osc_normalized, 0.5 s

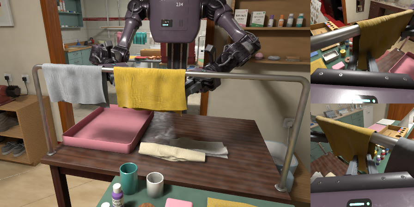R 722 -74 313, 70 63 -34, 67 -74 0, 21. L 728 132 305, 70 -63 -34, -67 -74 0, 21. Base. Camera 1380 200 510, -91 -22 -35, -24 97 0

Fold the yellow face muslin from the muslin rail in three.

[0.001, 0.000, 0.001, 0.000, 0.000, 0.000, 1.00, 0.000, 0.002, -0.001, 0.004, -0.005, 0.000, 0.88, 0.000, 0.000, 0.000]
